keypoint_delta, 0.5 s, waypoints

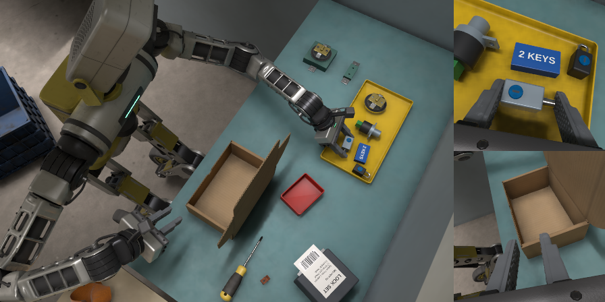R -164 901 226, 55 59 59, 74 0 -68, 26. L 339 1078 492, 64 71 -30, -42 0 -91, 59. Base. Camera 1099, -3 91 41, 100 3 0

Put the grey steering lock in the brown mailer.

R500500500 L460450510504500509496500491 B499500500
